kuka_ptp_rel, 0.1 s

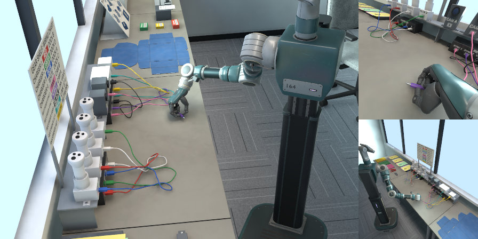R joints -45 11 86 70 91 -79 -54, -72 -557 10, 27 32 -91, 77 -64 0, 0, tips 17 34 106, 20 56 107, 7 44 72, -10 40 64, -21 39 58. Torso joints 733. Base. Camera 1439 216 1168, -73 -38 -57, -43 90 -5

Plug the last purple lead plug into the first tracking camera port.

PTP_REL {A1 -0.70, A2 -0.28, A3 0.46, A4 1.63, A5 0.30, A6 -0.48, A7 1.36}
GRIP(0.0)
SET_thumb({thumb_x -0.6, thumb_y -4.2, thumb_z 3.0})
SET_index({index_x -1.1, index_y 3.2, index_z 2.7})
SET_middle({middle_x 0.0, middle_y 0.1, middle_z -1.8})
SET_ring({ring_x 0.0, ring_y 0.0, ring_z -1.6})
SET_little({little_x 0.5, little_y 0.5, little_z -1.5})
